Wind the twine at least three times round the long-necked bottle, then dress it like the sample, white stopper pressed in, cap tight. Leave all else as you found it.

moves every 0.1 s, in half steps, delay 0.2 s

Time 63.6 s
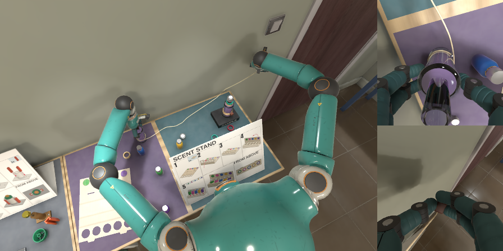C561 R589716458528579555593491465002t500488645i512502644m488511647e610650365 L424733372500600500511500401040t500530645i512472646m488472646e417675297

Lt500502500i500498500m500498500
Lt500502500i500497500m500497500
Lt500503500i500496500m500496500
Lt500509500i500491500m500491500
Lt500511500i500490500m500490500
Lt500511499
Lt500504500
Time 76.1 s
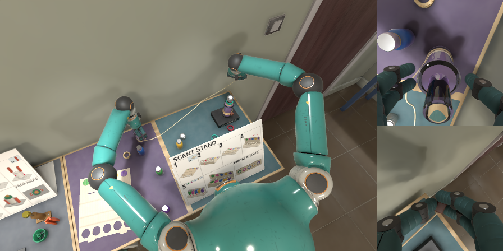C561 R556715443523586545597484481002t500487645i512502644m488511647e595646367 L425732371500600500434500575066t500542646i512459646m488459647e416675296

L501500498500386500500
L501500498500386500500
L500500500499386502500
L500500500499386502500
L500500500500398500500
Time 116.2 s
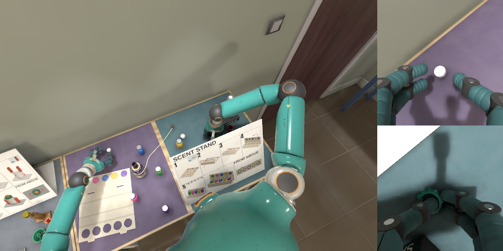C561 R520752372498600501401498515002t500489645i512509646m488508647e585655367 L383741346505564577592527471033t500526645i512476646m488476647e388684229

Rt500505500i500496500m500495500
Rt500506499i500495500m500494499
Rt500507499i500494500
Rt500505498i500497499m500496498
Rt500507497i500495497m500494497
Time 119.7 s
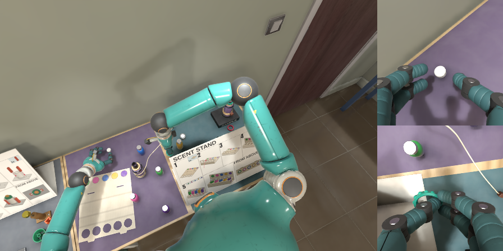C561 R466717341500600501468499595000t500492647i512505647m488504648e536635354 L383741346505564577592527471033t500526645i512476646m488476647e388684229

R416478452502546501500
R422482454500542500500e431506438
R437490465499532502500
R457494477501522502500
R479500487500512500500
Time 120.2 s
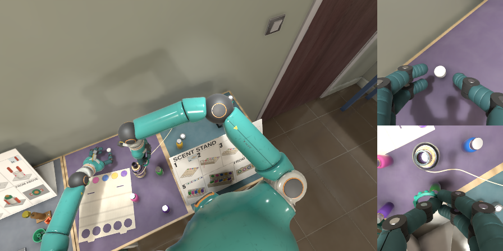C561 R441709327501600502516498599000t500492647i512505647m488504648e514635338 L383741346505564577592527471033t500526645i512476646m488476647e388684229

hold
hold
hold
hold
R495502503
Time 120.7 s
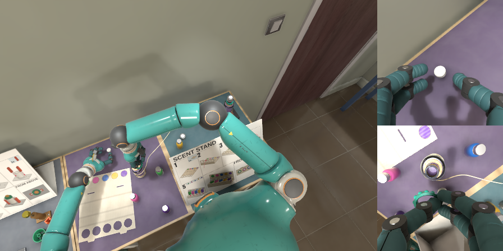C561 R437709325501600502523498597000t500492647i512505647m488504648e509637333 L383741346505564577592527471033t500526645i512476646m488476647e388684229

R488504507
R479508508
R474510509
R474512511
R476514510
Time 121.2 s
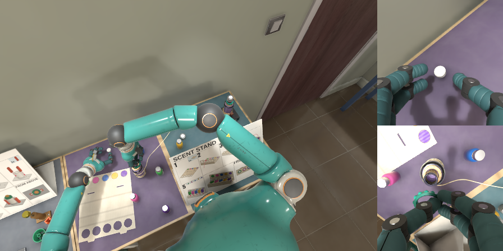C561 R434710326501600502523498597000t500492647i512505647m488504648e507639332 L383741346505564577592527471033t500526645i512476646m488476647e388684229

R482514505
R491514503
R495510503
R498506501
hold
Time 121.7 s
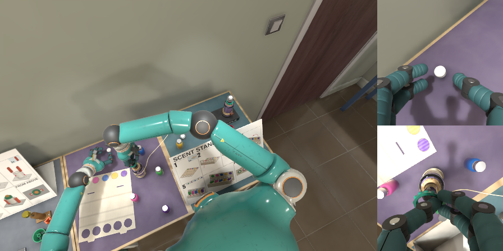C561 R429714328501600502523498597000t500492647i512505647m488504648e503645329 L383741346505564577592527471033t500526645i512476646m488476647e388684229

hold
hold
Rt500504498i500498499m500496498
Rt500497499i500505500m500504499
Rt500489499i500513500m500513499
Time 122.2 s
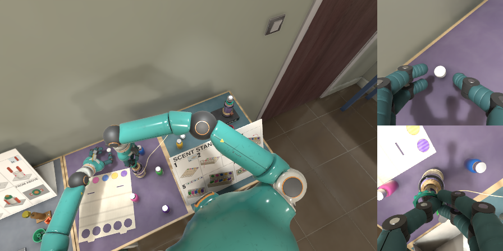C561 R429714328501600502523498597000t500492647i512505647m488504648e502646329 L383741346505564577592527471033t500526645i512476646m488476647e388684229

Rt500487499i500516500m500516499
Rt500489500i500512500
Rm500507500
Rt500498500
hold
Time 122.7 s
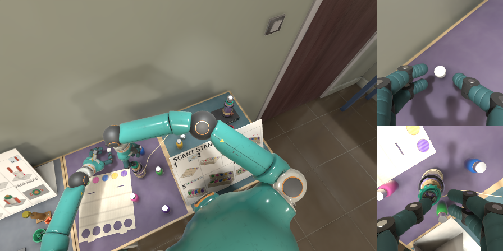C561 R429714328501600502523498597022t500480646i512519647m488519647e502646329 L383741346505564577592527471033t500526645i512476646m488476647e388684229

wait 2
R503492503t500492500i500508500m500508500 L500506506
R508484507500496500500t500490500i500509500m500510500 L500512513
R522478519500486500500i500508500 L501518517
R538478532500476500500e538470534 L500522521
R556482550500464500500e552468549 L501526523
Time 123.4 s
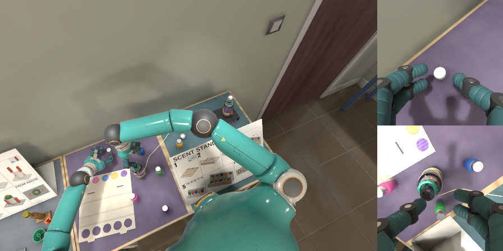C561 R430712329501600502521498598039t500471646i512527647m488527647e503645330 L383743348505564577592527471033t500526645i512476646m488476647e388685231

R569490562498454499500e567476562 L502526521
R578498569498450499500 L502524515
R581500570498448499500 L501516511
R579502570499446498500 L498510506
R578508569499446498500e575504549 L499508504
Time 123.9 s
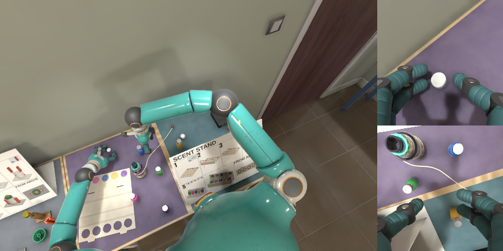C561 R448709345500600502481498598044t500469646i512530647m488530647e519638345 L383750353505564577592527471033t500526645i512476646m488476647e389690237

R573516563500448500500e571504542
R568528560500448500500 Lt500500501
R559542553499446498500
R550552548499446498500 Lt500501501
R542566542500446500500
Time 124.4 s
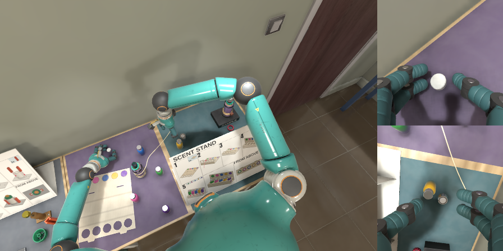C561 R468714362499600501436499577044t500469646i512530647m488530647e540640359 L383750354505564577592527471032t500525645i512476646m488476647e390692238

R536578534500448500500e529542523
R529582528500450500500e518540518 Lt500502501
R522578523500456500500e512538514
R516564515500466500500
R510544509500478500500
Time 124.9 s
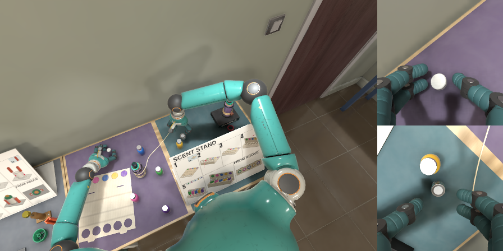C561 R479733372500600500407500537044t500469646i512530647m488530647e549651366 L383750354505564577592527471032t500525645i512476646m488476647e390692237

R505522506500488500500
hold
hold
hold
Lt500502500
Lt500496500i500504500m500504500
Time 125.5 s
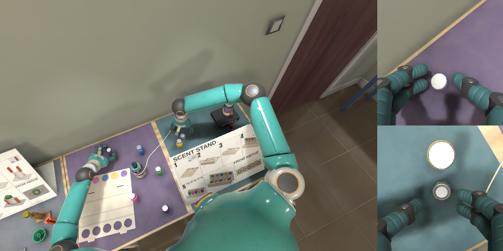C561 R481741373500600500403500523044t500469646i512530647m488530647e551657368 L383750354505564577592527471032t500525646i512476646m488476647e390692237

Lt500495500i500510500m500505500
Li500505500m500505500
Lt500495500i500505500m500505500
Lt500495500i500503500m500505500
Lt500498500i500501500m500502500
Lt500497499i500503499m500503499
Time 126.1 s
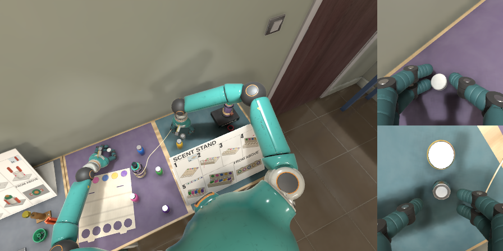C561 R481741373500600500403500523044t500469646i512530647m488530647e551657368 L383750354505564577592527471020t500519645i512483647m488482647e390692238

Lt500494497i500505498m500505498
Lt500494498
L500496500t500496499m500504499
L500490500t500499500i500499501m500503499
L500480500
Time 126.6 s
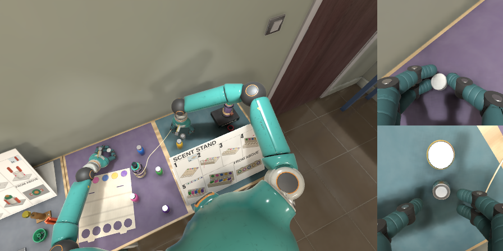C561 R481741373500600500403500523044t500469646i512530647m488530647e551657368 L383751354505564577592527471014t500516644i512488645m488483646e390692238

L500474500
L500472500
L500474500
L500478500
L500486500
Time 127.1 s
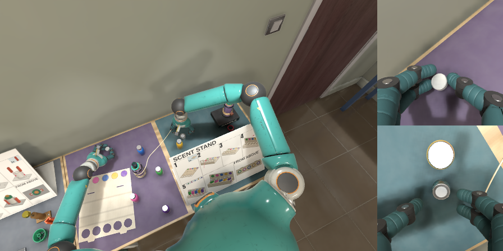C561 R481741373500600500403500523044t500469646i512530647m488530647e551657368 L383745354505564577592527471015t500517645i512487646m488483646e389689237

hold
L500498500
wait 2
L509492490498504499500
L519482478497512497500
L529468465497520497500
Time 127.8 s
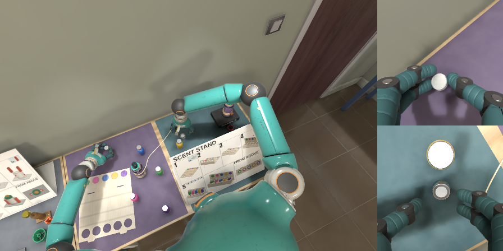C561 R481741373500600500403500523044t500469646i512530647m488530647e551657368 L383742354505564577592527471015t500517645i512487646m488483646e389687236

L541458454497528495500
L548450445498534493500
L553446441498536493500
L556444437497534495500t500497499i500501499m500504499
L557444435499532498500t500496499i500502499
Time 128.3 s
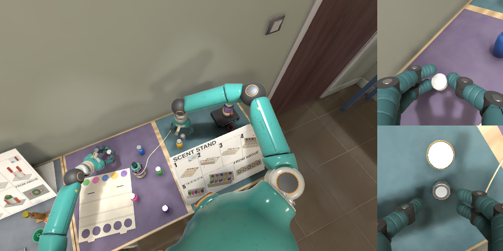C561 R481741373500600500403500523044t500469646i512530647m488530647e551657368 L392733343523566572585523452015t500517645i512487646m488483646e388683227

L557442435502528501500t500495499m500505499e505458449
L556444437503524503500i500502500e507452448
L553448443505520504500m500506498
L546458449503518503500t500495499m500508498
L532464462504514501500i500501500
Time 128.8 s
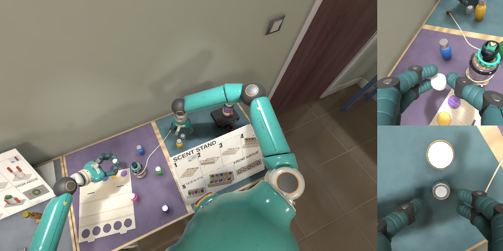C561 R481741373500600500403500523044t500469646i512530647m488530647e551657368 L407718327540565564570523432013t500516645i512488645m488483647e389673214

L523478473502508501500t500496499m500507498
L512490487500504500500t500497498i500499500m500505498
Lt500498499m500504499
hold
Lm500505499
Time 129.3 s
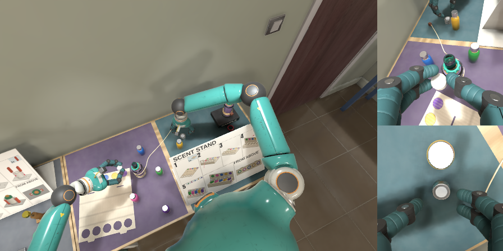C561 R481741373500600500403500523044t500469646i512530647m488530647e551657368 L417709316546565561560527425012t500516645i512490645m488483647e391666205

hold
L505500504
L512502508
L519504512
L525504514
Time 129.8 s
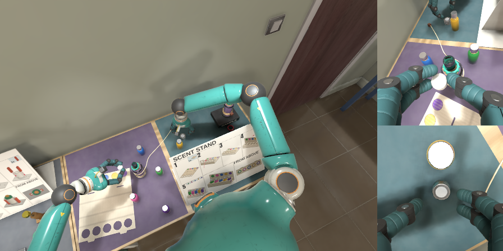C561 R481741373500600500403500523044t500469646i512530647m488530647e551657368 L417709316547565560560527425013t500517645i512489645m488483647e391666206

L530506517
L534508520
L530508517
L525508514
L516510509
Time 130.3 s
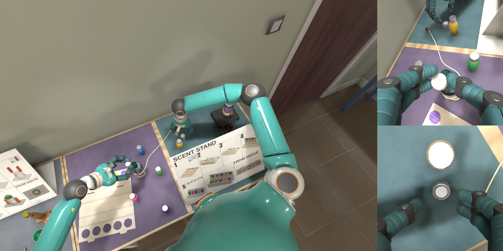C561 R481741373500600500403500523044t500469646i512530647m488530647e551657368 L425711321547565560560527425013t500517645i512489645m488483647e390669211

L508512507
L503512503
L502512501
L501512498
L500510500
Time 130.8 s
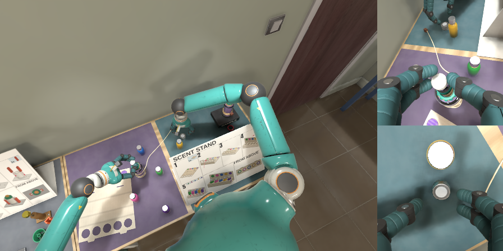C561 R481741373500600500403500523044t500469646i512530647m488530647e551657368 L428714323547565560560527425013t500517645i512489645m488483647e389672214

L500508500
hold
L500502500
hold
hold
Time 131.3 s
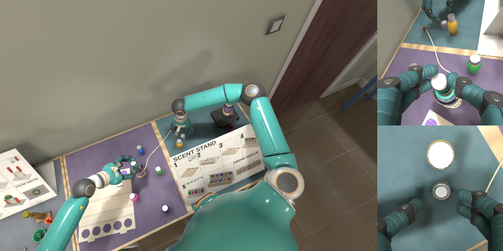C561 R481741373500600500403500523044t500469646i512530647m488530647e551657368 L428716323547565560560527425013t500517645i512489645m488483647e389673214

Lt500499500m500503499
Lt500499500m500501500
Lt500501500i500498500m500498500
Lt500503500i500497500m500497500
Lt500504500i500495500m500496500
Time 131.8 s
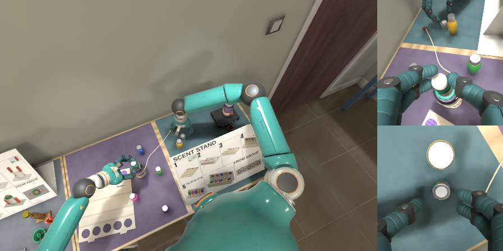C561 R481741373500600500403500523044t500469646i512530647m488530647e551657368 L428716323547565560560527425014t500517646i512489645m488483647e389673214

Lt500508500i500490501m500493500
Lt500515499i500482501m500486499
Lt500521499i500476501m500479499
Lt500522500i500475501m500478500
Li500482500m500484500
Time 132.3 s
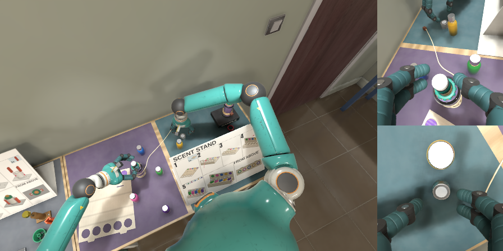C561 R481741373500600500403500523044t500469646i512530647m488530647e551657368 L428716323547565560560527425039t500529646i512475646m488472647e389673214

hold
hold
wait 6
L500498500
L498494499
L499488498499500502500
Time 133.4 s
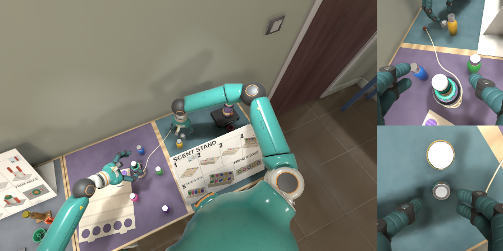C561 R481741373500600500403500523044t500469646i512530647m488530647e551657368 L428716323547565560560527425078t500548646i512453647m488453647e389673214

L497478497497500503500
L499472498487498509500
L498470499473496515500e497474537
L501472502459496525500e497474574
L504480507446494536500e499478615
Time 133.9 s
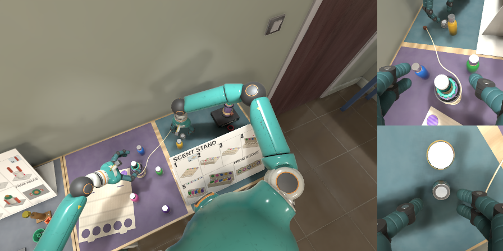C561 R481741373500600500403500523044t500469646i512530647m488530647e551657368 L428712322545567559560526424078t500548646i512453647m488453647e389670214

L505490512439494543500e510478643
L505494512441494545500e524472645
L504494507451496538500
L503496503464498529500
L501498502478498518500
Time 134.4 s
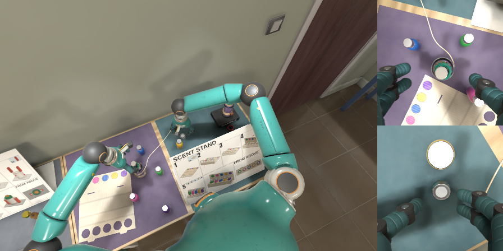C561 R481741374500600500403500523044t500469646i512530647m488530647e551657368 L428707323514597518559506419078t500548646i512453646m488453647e391663245

hold
hold
hold
L502508499
L502518501
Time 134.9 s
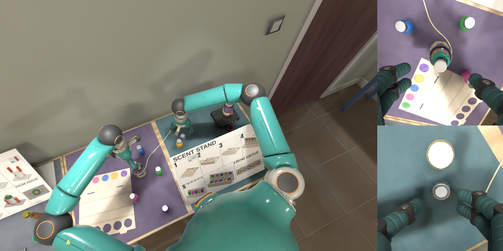C561 R481741373500600500403500523044t500469646i512530647m488530647e551657368 L428707323499600500560500420078t500548646i512453646m488453647e395660257

L502530501
L502538501
L502544501
L502550501
L502554501
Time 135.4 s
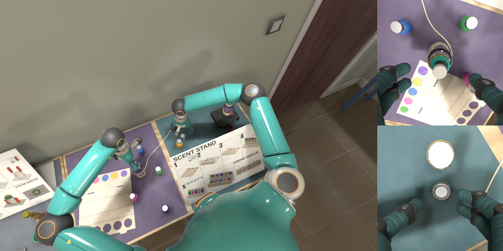C561 R481741373500600500403500523044t500469646i512530647m488530647e551657368 L428713323500600500559500420078t500548646i512453646m488453647e394663257

L500552500
L500552500
L500552500
L500548500
L500540500
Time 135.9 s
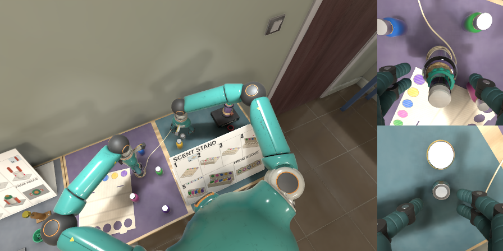C561 R481741373500600500403500523044t500469646i512530647m488530647e551657368 L429726323500600500559500420078t500548646i512453646m488453647e394670257

L500530500
L500522500e500502500
hold
hold
L501500498
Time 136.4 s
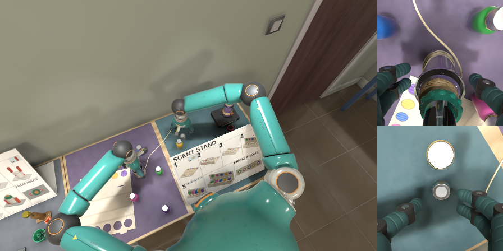C561 R481741373500600500403500523044t500469646i512530647m488530647e551657368 L429737323500600500559500420078t500548646i512453646m488453647e394675257

hold
hold
L500502500
L500504500
L500508500
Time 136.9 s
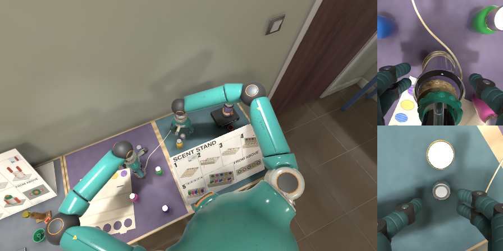C561 R481741373500600500403500523044t500469646i512530647m488530647e551657368 L429738323500600500559500420078t500548646i512453646m488453647e394674257

L500510500
L500512500
L500514500
L500516500
L498520499
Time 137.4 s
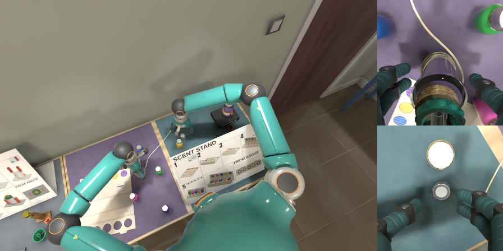C561 R481741373500600500403500523044t500469646i512530647m488530647e551657368 L429740323500600500559500420078t500548646i512453646m488453647e394675257

L498524499
L499528498
L499534498
L499538498
L499540496
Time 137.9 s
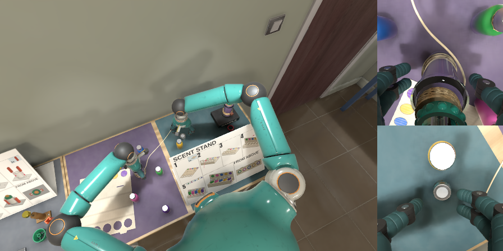C561 R481741373500600500403500523044t500469646i512530647m488530647e551657368 L429740324499600502559502420078t500548646i512453646m488453647e394676257

hold
L497542495
hold
hold
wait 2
L499528496t500498500i500502500m500501500
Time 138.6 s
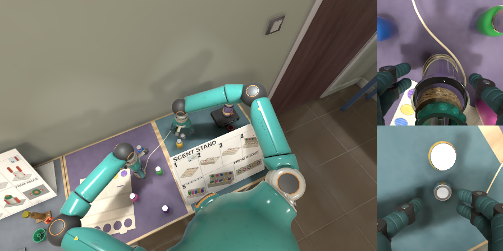C561 R481742373500600500403500523044t500469646i512530647m488530647e550657368 L429740324499600503559503420078t500548646i512453646m488453647e393676257

L499510496t500495500i500505500m500505500
L499482498i500505500
L499450498i500504500m500505500
L500420500m500501500
L502410501t500495500i500505500m500504500
L500410500t500499500i500501500m500501500
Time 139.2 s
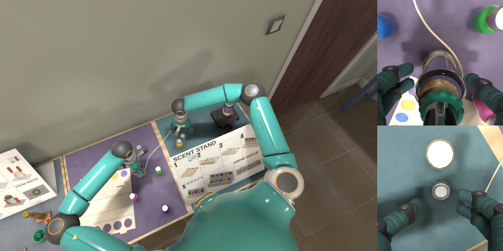C561 R481741374500600500403500523044t500469646i512530647m488530647e551657368 L429735324500600500559500420069t500543646i512458646m488457647e393674257

L500414500499500498500
L496426499504500493500
L493444496511500484500
L486470490522500467500e477500429
L481496486531500453500e470520397
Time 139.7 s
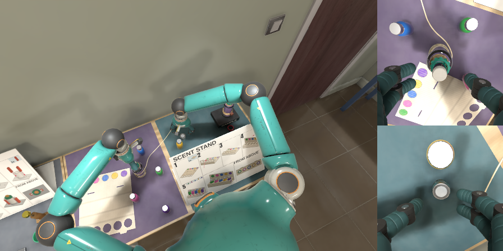C561 R481741374500600500403500523044t500469646i512530647m488530647e551657368 L429711323502600502559500420065t500542646i512460646m488459647e394663256

L476518482540502441500e472540375
L475534480547502433500e482550363
L471540479549500433500e495550377
L467544478546500436500e503554407
L470544481538500449500
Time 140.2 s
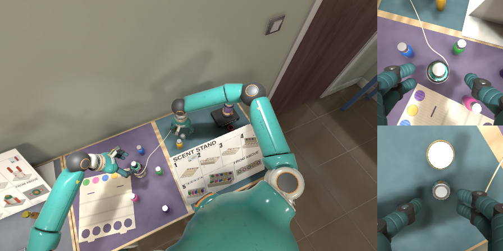C561 R481741373500600500403500523044t500469646i512530647m488530647e551657368 L425710320546583531558499419065t500542646i512460646m488459647e388670228

L475538486528500462500
L483534489522502469500e510592480
L483534487521502473500e522634483
L480536484518500474500e535644487
L479530485515500479500e538616497
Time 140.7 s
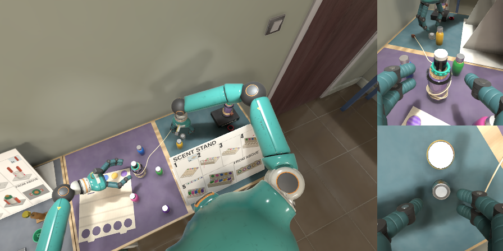C561 R481741373500600500403500523044t500469646i512530647m488530647e551657368 L418719316574542552558500418065t500542646i512460646m488459647e389687212

L490518491508500488500e523562501
Le508518500
hold
hold
R501510498 L505508506t500499500i500501500m500501500
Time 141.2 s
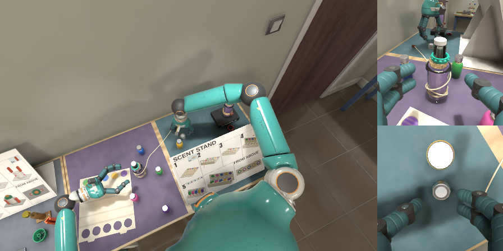C561 R481741373500600500403500523044t500469646i512530647m488530647e551657368 L414725313579524556558500418065t500542646i512460646m488459647e396711211

R499514498 L512514510t500496500i500503500m500503500e508522509
R501522498 L519524514t500497500i500502500e515536513
R501526496 L526528518t500497500i500503500e518542516
R501526498 L531528524t500500499i500501500e520542518
R501524498 L532526524e518534518
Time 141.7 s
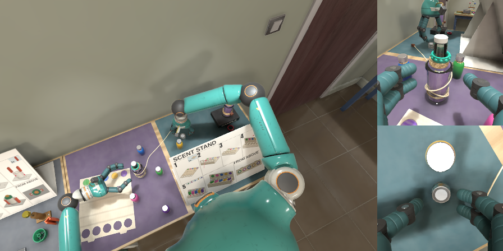C561 R481744373500600500403500523044t500469646i512530647m488530647e550658368 L416728315579524556558500418061t500539646i512461646m488461647e398715213

R500516500 L531518524t500501500
R500512500 L529514521
L523510515
L516506511
hold
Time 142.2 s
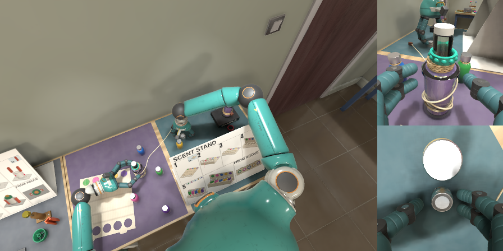C561 R481750373500600500403500523044t500469646i512530647m488530647e549661368 L425734321579524556558500418061t500540645i512462647m488462647e402723218

L502502501
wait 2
Rt500504500i500496500m500496500 Lt500496500i500504500m500504500
Rt500505500i500495500m500495500 Lt500495500i500505500m500505500
Rt500505500i500495500m500495500 Lt500495500i500505500m500505500
Rt500505500i500495500m500495500 Lt500495500i500505500m500505500
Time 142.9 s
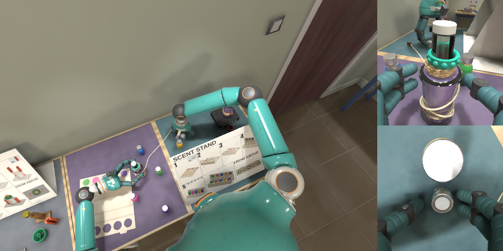C561 R481750373500600500403500523043t500469646i512529647m488530647e549661368 L427735323579524556558500418059t500539646i512463647m488463647e402724218

Rt500505500i500495500m500495500 Lt500495500i500505500m500506500
Rt500505500i500495500m500495500 Lt500495500i500499500m500506500
Rt500505500i500495500m500495500 Lt500499500i500499500m500506500
Rt500505500i500495500m500495500 Lt500494499i500506499m500505499
Rt500505498i500496499m500496499 Lt500481495i500516497m500515496
